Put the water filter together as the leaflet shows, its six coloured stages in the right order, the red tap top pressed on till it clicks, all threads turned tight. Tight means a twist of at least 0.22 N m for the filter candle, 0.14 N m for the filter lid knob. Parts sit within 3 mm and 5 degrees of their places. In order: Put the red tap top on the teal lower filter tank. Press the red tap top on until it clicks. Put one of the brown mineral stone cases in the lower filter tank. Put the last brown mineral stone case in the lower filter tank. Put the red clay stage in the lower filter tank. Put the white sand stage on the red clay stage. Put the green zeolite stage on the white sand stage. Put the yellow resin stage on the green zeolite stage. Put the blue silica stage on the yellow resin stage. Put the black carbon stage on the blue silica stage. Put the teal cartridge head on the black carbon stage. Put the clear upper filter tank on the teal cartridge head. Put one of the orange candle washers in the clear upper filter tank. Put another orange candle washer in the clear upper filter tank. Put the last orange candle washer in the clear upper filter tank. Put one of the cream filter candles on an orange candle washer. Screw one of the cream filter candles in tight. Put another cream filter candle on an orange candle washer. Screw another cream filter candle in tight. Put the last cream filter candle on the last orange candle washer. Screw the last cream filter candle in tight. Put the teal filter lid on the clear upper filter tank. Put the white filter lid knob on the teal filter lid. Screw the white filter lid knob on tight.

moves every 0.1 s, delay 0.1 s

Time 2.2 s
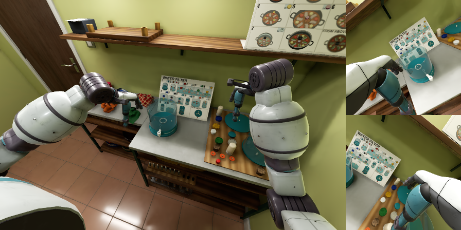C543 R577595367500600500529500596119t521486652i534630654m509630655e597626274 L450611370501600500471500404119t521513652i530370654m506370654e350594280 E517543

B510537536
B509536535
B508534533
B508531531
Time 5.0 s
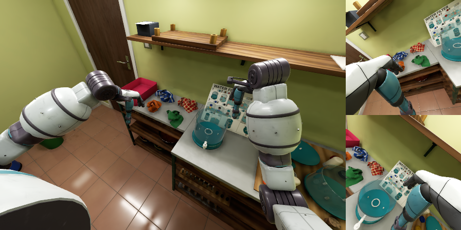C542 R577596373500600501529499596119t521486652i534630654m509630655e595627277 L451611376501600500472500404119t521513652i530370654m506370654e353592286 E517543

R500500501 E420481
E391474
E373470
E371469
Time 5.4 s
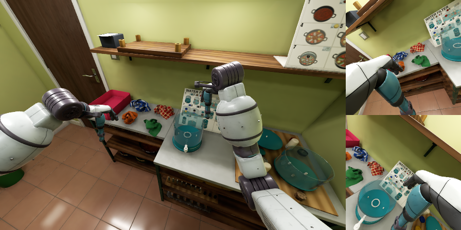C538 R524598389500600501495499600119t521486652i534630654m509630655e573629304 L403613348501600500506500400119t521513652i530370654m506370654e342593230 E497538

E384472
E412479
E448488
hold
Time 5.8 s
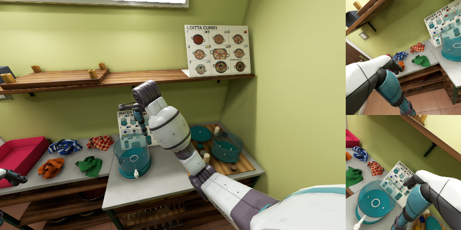C531 R447600379500600501449499586119t521486652i534630654m509630655e529632327 L359616288501600500551500414119t521513652i530370654m506370654e358596155 E470532

hold
hold
hold
hold
hold
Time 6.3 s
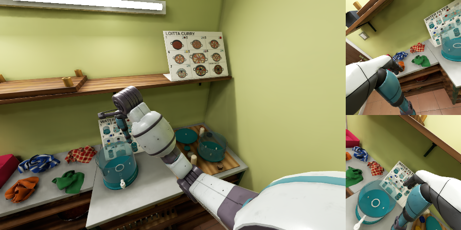C531 R439600376500600501445499583119t521486652i534630654m509630655e524632328 L356616281501600501555500417119t521513652i530370654m506370654e362596148 E467531

R510507499500497499500t500502501i500498501m500498500
R521516498500494499500t500505501i500494501m500494500
R533524497500490500500t500508501i500491501m500491500
R541529496500486500500t500510501i500491500m500490500
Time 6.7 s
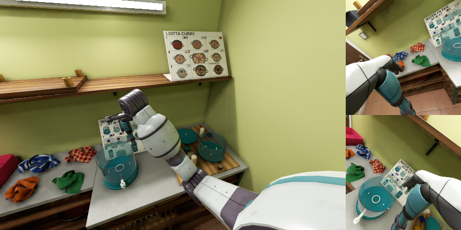C531 R447607376501600501438500578113t521490653i534623656m509625654e534637325 L356616281501600501555500417119t521513652i530370654m506370654e363596148 E467531

R547534495501482499500t500511501i500493499m500490500
R549537495501479499500i500493499m500489500
R550538495500477499500t500504499i500492500m500489500
R551538495500476499500t500502498i500490500m500489500
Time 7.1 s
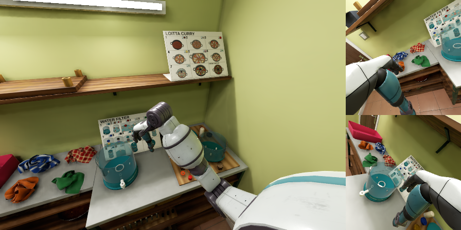C531 R468622374502600503417500556089t522502654i534612655m509611654e562644317 L356616281501600501555500417119t521513652i530370654m506370654e362596148 E467531

R551538495501475499500t500505499i500490500m500489500
R551539494501474499500t500508500i500489500m500489500e560500473
R551539494501474499500t500510500i500490500m500489500e555497473
R551538495501475500500t500511500i500489500m500489500e553493475
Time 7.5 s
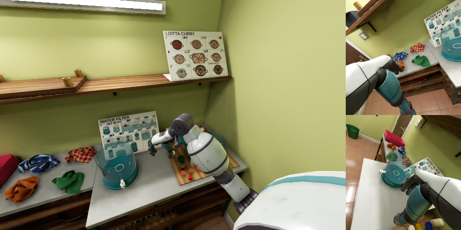C531 R490639372501600507402500520068t522510654i534599655m509597655e589644305 L356616281501600501555500417119t521513652i530370654m506370654e362596148 E467531

R551539495501475500500t500510500i500489500m500489500e549490477
R551539495501476499500t500510500i500494500m500495500e544489479
R551538495501478499500t500510500i500494500m500496500e538488480
R550538495501479500500t500510500e534488481
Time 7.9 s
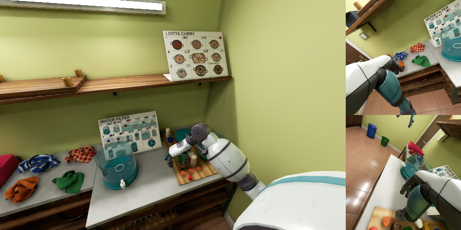C531 R513656369498600509401500484046t522522654i534589655m509588655e609640295 L356616281501600501555500417119t521513652i530370654m506370654e362596148 E467531

R545533496501483500500t500506499i500494499m500495499e528489484
R539530496500487499500t500500499i500499500m500499500e521491488
R529521498500491499500t500501500m500501500
R519514499500494499500t500505500i500499500m500499500
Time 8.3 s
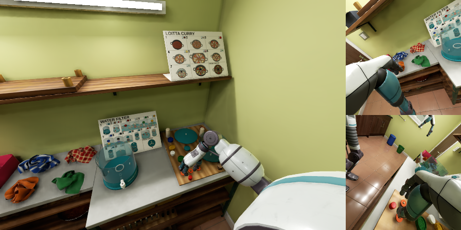C531 R530668368495599510407500463038t522527653i534585655m509585654e619636289 L356616280500600501555500417119t521513652i530370654m506370654e362596148 E467531

R509508499t501515497i499493498m500494498
Rt500501500i500501500m500501500
R500500500
hold
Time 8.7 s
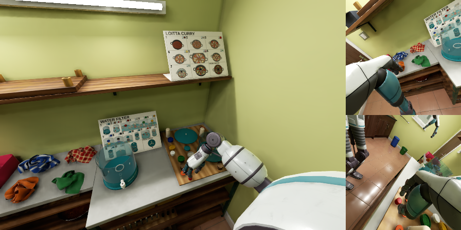C531 R532670368496599510408500461032t522532653i534585654m509585654e620635288 L356616281500600501555500417119t521513652i530370654m506370654e362596148 E467531

hold
hold
R493509499
R488519498
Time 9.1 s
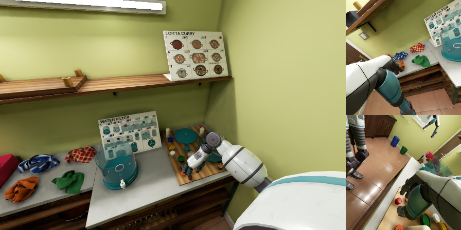C531 R531672368496599510408500461036t522530653i534586655m509586654e619636288 L356616281500600501555500417119t521513652i530370654m506370654e362596148 E467531

R491523498
R497520500
R499512500
hold
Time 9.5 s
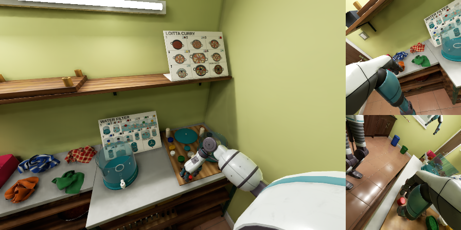C531 R529680367496599510408500461036t522530653i534586655m509586654e617638287 L356616280501600500555500417119t521513652i530370654m506370654e362596148 E467531

hold
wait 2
Rt500503500i500496500m500497500
R500500500500499500500t500504500i500494500m500495500
Rt500504500
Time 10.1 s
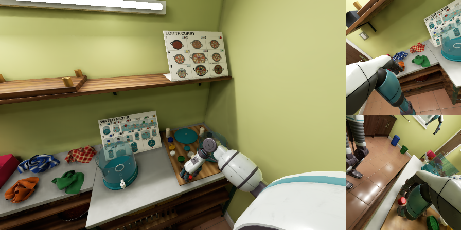C531 R529680367496599510408500461033t522531653i534584655m509585654e617638287 L356616280501600501555500417119t521513652i530370654m506370654e362596148 E467531

R500500500500500500500t500504500i500494500m500495500
Rt500503500i500494500m500495500
Rt500503500i500494500m500495500
Rt500503500i500494500m500495500
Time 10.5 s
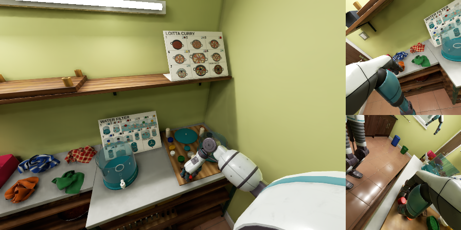C531 R529680367496599510408500460021t522536653i534577655m509578654e617638287 L356616280501600501555500417119t521513652i530370654m506370654e362596148 E467531

Rt499504500i500494500m500495500
Rt500499500i500499499m500495500
Rt500499500m500495500
Rt501505499i499496499m500500499
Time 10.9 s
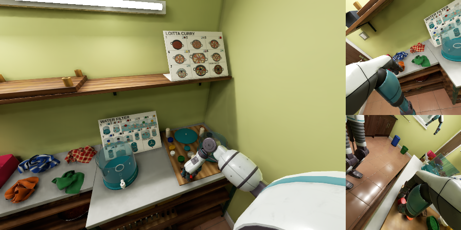C531 R529680367496599510408500460017t521535653i534573655m509573655e617638287 L356616281500600501555500417119t521513652i530370654m506370654e362596148 E467531

R500499500t501511498i499493499m500499499
R499494499i499494499
R497487498t501510498m500497499
R488480492i499493498m500496498e497501501
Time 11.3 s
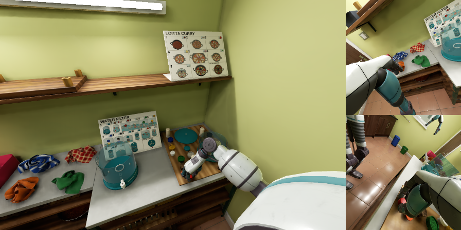C531 R528678367496599510408500460015t521537653i534572655m509574655e618637287 L356616280501600501555500417119t521513652i530370654m506370654e362596148 E467531

R478477485t501510498e493504502
R465477479e488507504
R455478474t501511497e482510506
R448479473e475512509
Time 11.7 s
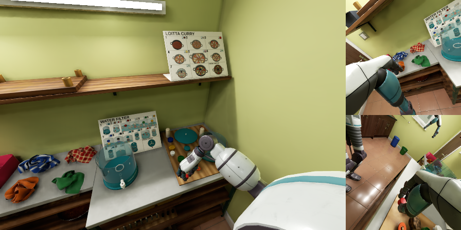C531 R517669359496599510408501460014t521537653i535572655m509573654e612640289 L356616281501600500555500417119t521513652i530370654m506370654e362596148 E467531

R445482475e469514511
R443485478t502511497i498493497e464514514
R441485482t502512497i498492497e459514516
R441487485m500495498e454513517
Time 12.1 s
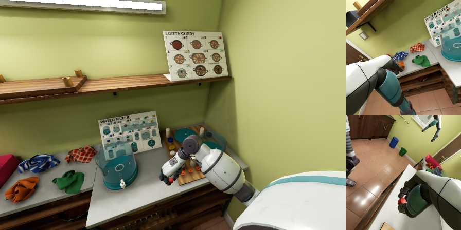C531 R492661349497599510408501461014t521538653i534572655m509573654e596646296 L356616281500600500555500417119t521513652i530370654m506370654e362596148 E467531

R440487488t502513496e450512517
R438487493e446509518
R438487496e444506519
R438488500e444502519
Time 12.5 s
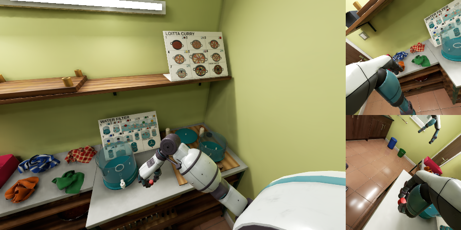C531 R465655345497599510408501460014t521538653i534572655m509573654e573650304 L356616281500600500555500417119t521513652i530370654m506370654e362596148 E467531

R440489503e444499518
R445488506e449496516
R454491507e457495512
R466493507
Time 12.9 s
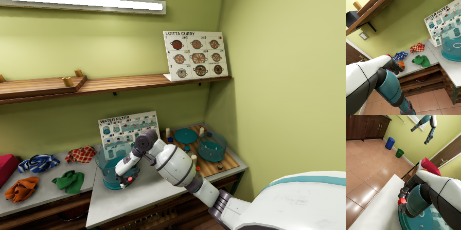C531 R440650346497599510408501460014t521538653i534572655m509573654e550648311 L356616281500600500555500417119t521513652i530370654m506370654e362596148 E467531

R478495505
R490498502
hold
Rt503513497i498491497
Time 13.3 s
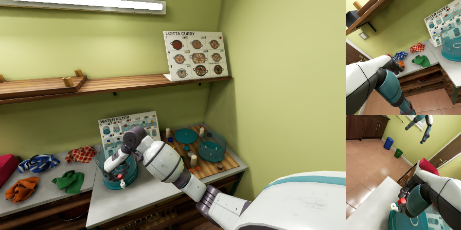C531 R432648347497599510408501460014t521538653i534572655m509573654e544647313 L356616281500600500555500417119t521513652i530370654m506370654e362596148 E467531

R500500501
hold
hold
hold
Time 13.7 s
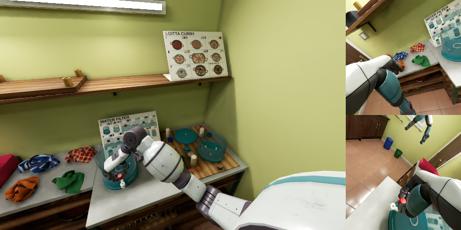C531 R432648347496599510408500460014t522538653i534572655m509573654e544647313 L356616281501600501555500417119t521513652i530370654m506370654e362596148 E467531

hold
hold
R501500500
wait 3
R500511500
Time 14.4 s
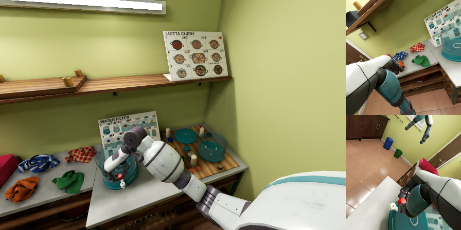C531 R432648347496599510408500460014t522538653i534572655m509573654e544647313 L356616281501600501555500417119t521513652i530370654m506370654e362596148 E467531

R500522501
R500525501
R500520501
R500515500
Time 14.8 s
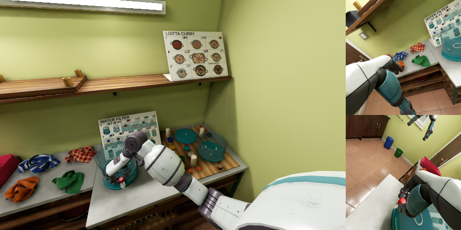C531 R432658348496599510408500460014t522538653i534572655m509573654e547649310 L356616281500600501555500417119t521513652i530370654m506370654e362596148 E467531

R500512499
R500509500t503513497m499497499
R501512500
R501512499
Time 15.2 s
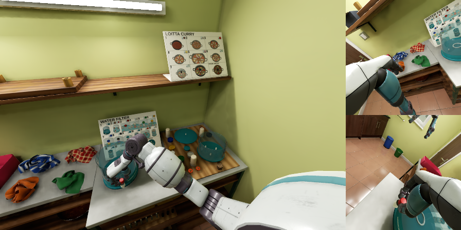C530 R432661348496599510408500460014t521538653i534571655m509574654e548649310 L355616281501600500555500417119t521513652i530370654m506370654e362597148 E467531

hold
hold
hold
hold
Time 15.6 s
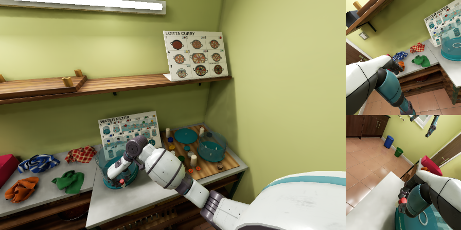C531 R432662348496599510408500461014t521538653i534571655m508574654e548650309 L356616281501600500555500417119t521513652i530370654m506370654e362596148 E467531

R500501499500500500500
hold
hold
Rt504516495i497490496m500493497
Rt505526491i497485494m500488495
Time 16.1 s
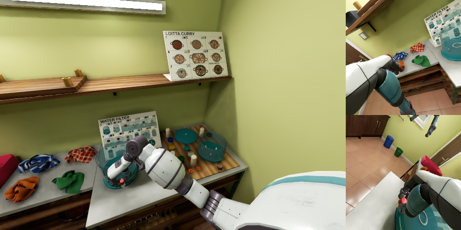C531 R432662348496599510408500461014t521538653i534571655m508574654e548650309 L356616281501600500555500417119t521513652i530370654m506370654e362596148 E467531

Rt506532488i496482493m499486494
Ri496481492m499485493
R501503498
R501506499
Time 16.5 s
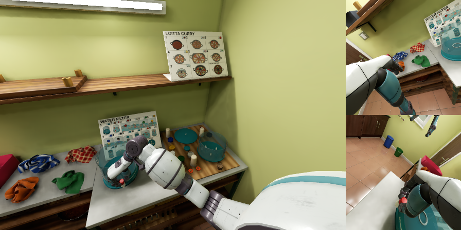C531 R432662348496599510408500461012t520539653i534571655m508573654e548650309 L356616281501600501555500417119t521513652i530370654m506370654e362596148 E467531

R501508499
R501510498
R501513498
R502515497t506532488i497484494
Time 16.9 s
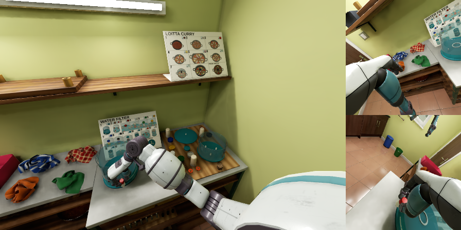C530 R431664349495599511408500461010t519539652i533568653m508573653e548650309 L356616281501600500555500417119t521513652i530370654m506370654e362597148 E467531

hold
hold
hold
hold
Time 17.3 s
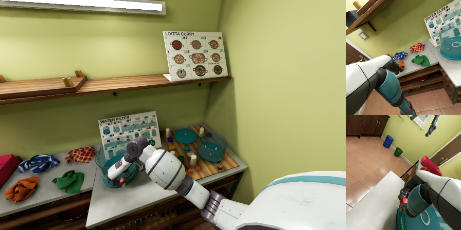C530 R431664349495599511408499461010t518540652i533567654m508573653e549650308 L356616281501600500555500417119t521513652i530370654m506370654e362597148 E467531

hold
hold
R502507498
R502502498e498502497
R501498498
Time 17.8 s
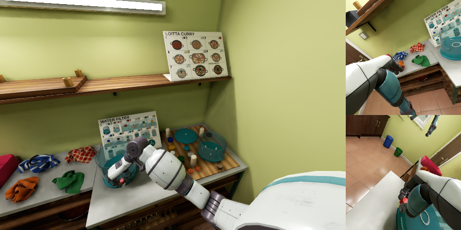C530 R432664349495599511408500461010t518540652i533567654m508574654e548650308 L356616281501600500555500417119t521513652i530370654m506370654e362597148 E467531

R501496496
R501496497
R501497497
hold
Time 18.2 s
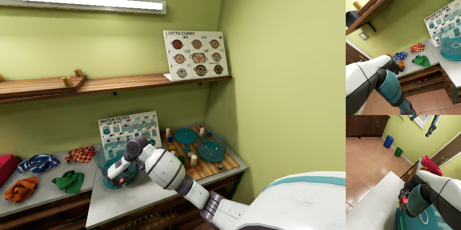C531 R432662348496599510408500461010t518540652i534568654m508574654e548650308 L356616280500600501555500417119t521513652i530370654m506370654e362596148 E467531

hold
hold
hold
hold
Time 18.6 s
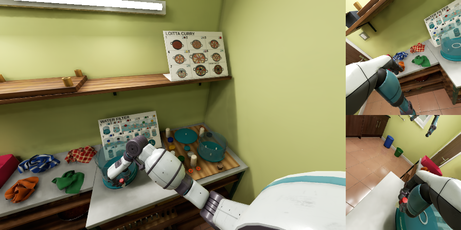C531 R432662348496599510408500461010t518540652i534568654m508574654e548650308 L356616281500600501555500417119t521513652i530370654m506370654e362596148 E467531

R501503499
R500506500
hold
R500503499t506528490i497487495
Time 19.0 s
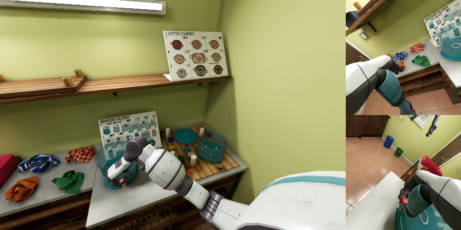C531 R432663348496599510408500461010t518540652i534568654m508574654e548650308 L356616281500600501555500417119t521513652i530370654m506370654e362596148 E467531

Rt506529489i497487494
Rt506531488i497486494m500484492
hold
Rt507531488
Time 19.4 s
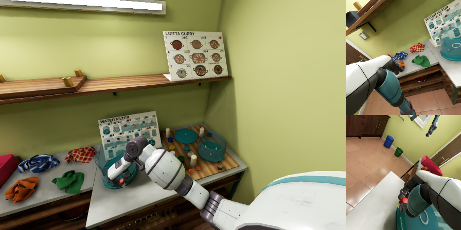C531 R432663348496599510408500461010t518540652i534567654m509574654e548650308 L356616281500600501555500417119t521513652i530370654m506370654e362596148 E467531

R501502499t505524492i497490496m499487495
Rt502508498i499497499m499495498
Rt500499500i500501500m499500500
hold
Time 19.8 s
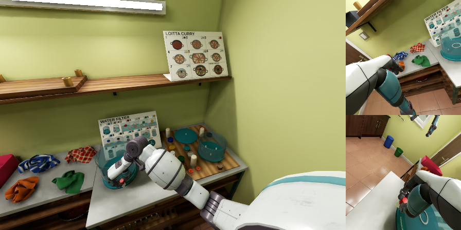C531 R432663348496599510408500461013t517538653i534568654m509575654e548650308 L356616281500600501555500417119t521513652i530370654m506370654e362596148 E467531

Rt501500500i500501500m500501500
Rt501500500i500501500
Rt501498500i500503500m501503500
R500497500t502494500i500510500m500507500
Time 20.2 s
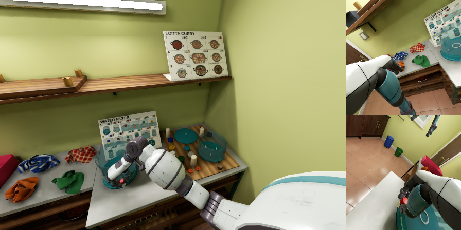C531 R432663348496599510408500461016t517537653i534569654m509577655e548650308 L356616281500600501555500417119t521513652i530370654m506370654e362596148 E467531

R500492500498500499500t504492500i500514500m500509499
R501487501496500498500t503496501i500511501m500506500
R501485502495500498500t502500500m500501500
R501485503494500498500t501502500
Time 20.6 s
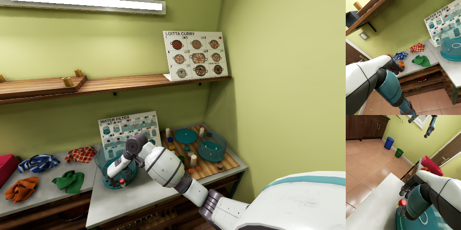C531 R432658348498600506408500461033t521531653i534583655m509585654e546648311 L356616281500600501555500417119t521513652i530370654m506370654e362596148 E467531

R500487502495500498500
R500492501497500498500i499500500
hold
hold
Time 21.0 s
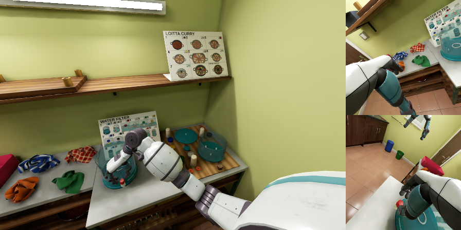C531 R433655348500600500408501461031t521532653i533583655m509584654e544647313 L356616281500600501555500417119t521513652i530370654m506370654e362596148 E467531

hold
Rt500501500i500498500m500499500
Rt500504500i500494500m500496500
Rm500496500
Rt500504500i500494499m500496500
Rt500503500i500494499m500496500
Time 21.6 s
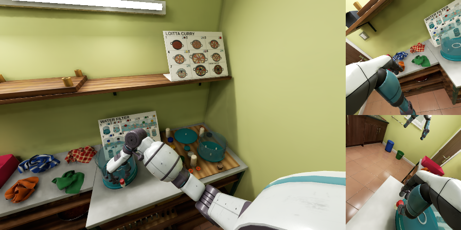C531 R433655348500600500408501461023t521536653i533578655m509580654e543647313 L356616281500600501555500417119t521513652i530370654m506370654e362596148 E467531

Rt500503500i500495500m500496500
Rt500503500m500496500
Rt500503500i500496500m500495500
Rt500504500i500495500m500495500
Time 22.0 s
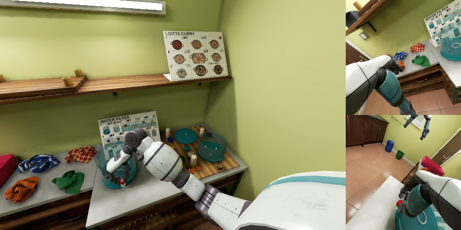C531 R433655348500600500408501461014t522539653i533573655m509575654e543647313 L356616281500600501555500417119t521513652i530370654m506370654e362596148 E467531

R500501500i500495500m500495500
R500504500t500504500i500495500m500495500
R500507500t500504500i500496500m500495500
R500508500t500504500i500497500m500495500
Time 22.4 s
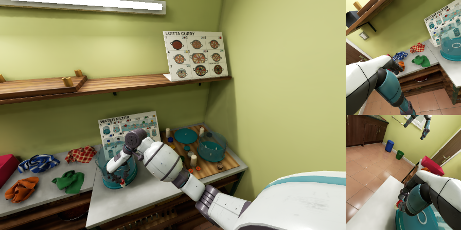C531 R433656348500600500408501461004t522543653i534566655m509569654e544647313 L356616281500600501555500417119t521513652i530370654m506370654e362596148 E467531

R500508500t500504500m500496500
R500508499t500504500
R500509499t499504500
R501511500t499504500
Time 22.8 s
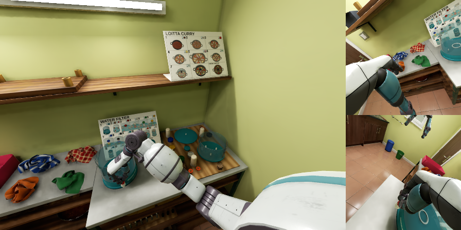C530 R432658348500600501408500460000t522548653i534564655m509562653e544647312 L356616281500600501555500417119t521513652i530370654m506370654e362596148 E467531

R502513500t500508497i499496498m500499500
R502516500t502520492i498490496m499494498
R501518500t504531485i496485493m499490495
R501517500t504531486i496485494m499489496
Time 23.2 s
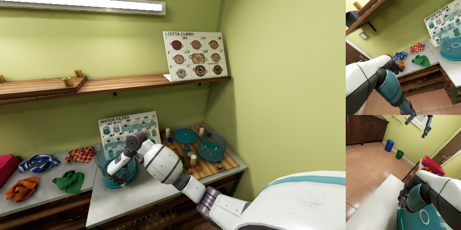C530 R432660349499600502408500460000t521550652i533561653m508560650e544648313 L355616281500600501555500417119t521513652i530370654m506370654e362597149 E467531

hold
Rm498491497
Rt504530486
hold
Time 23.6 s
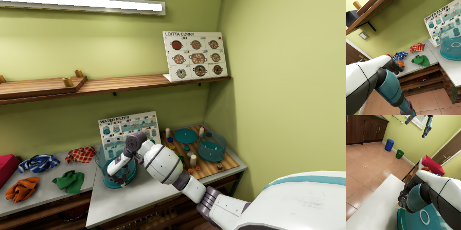C530 R432660349499600502408500461000t522551652i532561654m510558650e544648313 L355617281501600500555500417119t521513652i530370654m506370654e362597149 E467531

hold
R501508501
R501501501e498502498
R501494501i497487493
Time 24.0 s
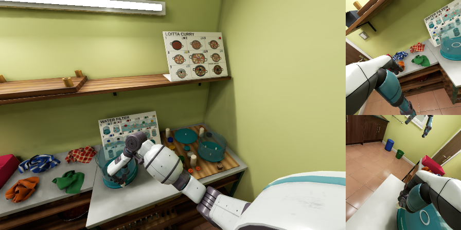C530 R432659348500600502408501461000t522551652i532561654m510559650e544648312 L356616281501600500555500417119t521513652i530370654m506370654e362597148 E467531

R501489500
R501489500
Ri497487494
hold
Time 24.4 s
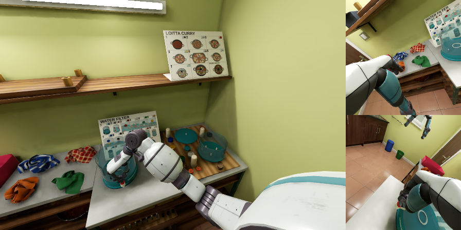C531 R433655348500600501408501461000t522551652i532561653m510559651e544647313 L356615281500600501555500417119t521513652i530370654m506370654e362596148 E467531

hold
R499501500
hold
Rt503524490i498490496m497494497
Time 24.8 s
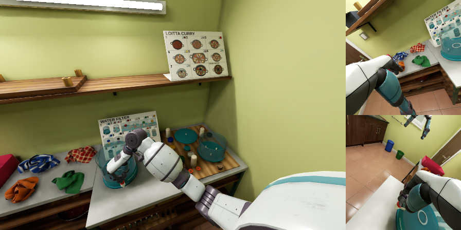C531 R433655348500600501408500461000t522551652i533561654m510559651e544647313 L356616281500600501555500417119t521513652i530370654m506370654e362596148 E467531

R500502499t502517493i499494497m497497499
Rt501509496i500498499m498501501
R499502500t501501499i500501500m500504502
Rt500498500i500502501m501505503
